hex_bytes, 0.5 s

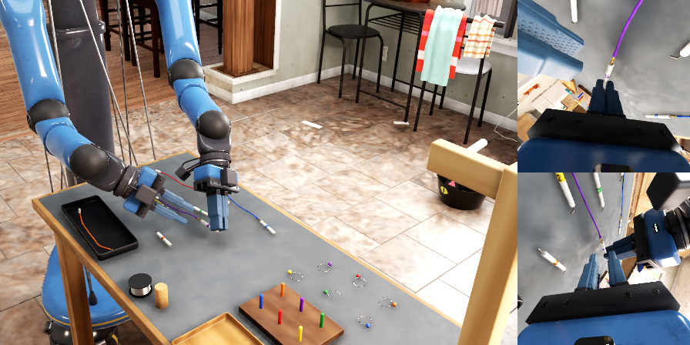R -140 657 1023, 85 53 1, 47 -76 44, 20. L -66 676 1011, 10 71 -70, 63 50 60, 6. Camera 719, 1 48 88, 100 -3 0

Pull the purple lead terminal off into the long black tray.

8EC801938800800800C9B800800800800800800FFF
